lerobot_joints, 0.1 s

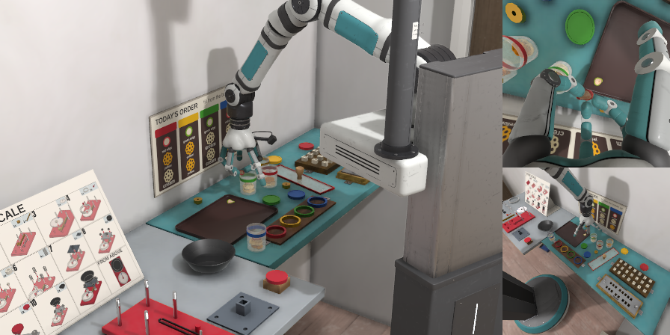R joints -12 63 80 0 37 -66, 655 133 91, 0 0 -100, 20 98 0, 18, tips 0 -18 132, 102 -33 138, 10 14 133, -10 14 133, -102 -33 138. Torso joints 835. Base. Camera -1065 1154 971, 78 -48 -40, -53 -85 -1
{"j1.pos": -12.5, "j2.pos": 63.5, "j3.pos": 79.7, "j4.pos": 0.5, "j5.pos": 36.5, "j6.pos": -66.4, "grip.pos": 12, "thumb_x.pos": 0.0, "thumb_y.pos": -17.8, "thumb_z.pos": 132.2, "index_x.pos": 102.1, "index_y.pos": -32.9, "index_z.pos": 137.6, "middle_x.pos": 10.0, "middle_y.pos": 13.7, "middle_z.pos": 132.8, "ring_x.pos": -9.8, "ring_y.pos": 13.9, "ring_z.pos": 132.6, "little_x.pos": -102.5, "little_y.pos": -33.4, "little_z.pos": 137.8, "t1.pos": 835.0, "forward.pos": 0.0, "left.pos": 0.0, "turn_left.pos": 0.0}

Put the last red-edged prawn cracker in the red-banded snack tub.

{"j1.pos": -7.7, "j2.pos": 64.5, "j3.pos": 77.5, "j4.pos": 0.4, "j5.pos": 37.8, "j6.pos": -60.2, "grip.pos": 2, "thumb_x.pos": 0.0, "thumb_y.pos": -16.0, "thumb_z.pos": 130.9, "index_x.pos": 101.5, "index_y.pos": -32.7, "index_z.pos": 138.5, "middle_x.pos": 9.0, "middle_y.pos": 12.6, "middle_z.pos": 131.5, "ring_x.pos": -9.1, "ring_y.pos": 11.8, "ring_z.pos": 131.2, "little_x.pos": -102.4, "little_y.pos": -33.4, "little_z.pos": 137.8, "t1.pos": 835.0, "forward.pos": 0.0, "left.pos": 0.0, "turn_left.pos": 0.0}
